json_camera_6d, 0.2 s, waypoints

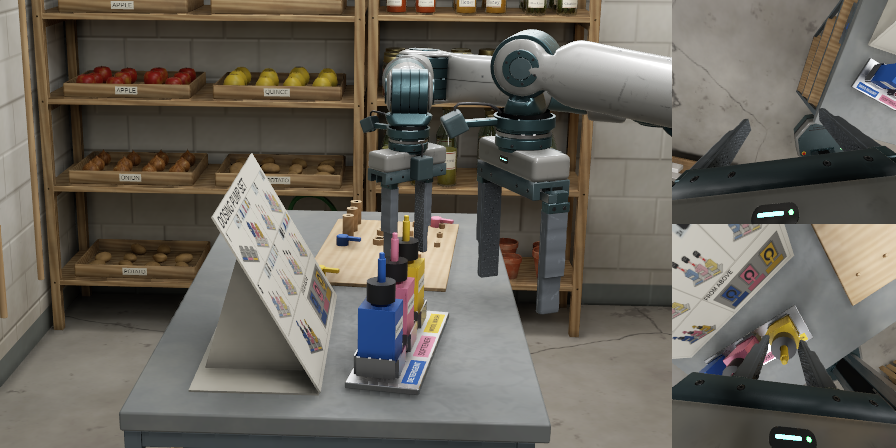R 115 38 1846, -1 96 28, 80 -16 58, 54. L 213 70 1319, 0 96 27, -36 -26 90, 128. Base. Camera 679, 0 -96 -27
{"right": {"position": [0.115, 0.038, 1.846], "rotation": [-0.605, -0.223, 0.765, 0.796, -0.161, 0.583], "gripper": 0.054}, "left": {"position": [0.213, 0.070, 1.319], "rotation": [-0.933, 0.096, -0.346, -0.359, -0.255, 0.898], "gripper": 0.128}, "base": [0.000, 0.000, 0.000]}

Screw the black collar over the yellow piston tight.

{"right": {"position": [0.115, 0.038, 1.845], "rotation": [-0.955, -0.083, 0.285, 0.297, -0.258, 0.919], "gripper": 0.054}, "left": {"position": [0.212, 0.069, 1.320], "rotation": [-0.933, 0.095, -0.346, -0.359, -0.255, 0.898], "gripper": 0.128}, "base": [0.000, 0.001, 0.000]}
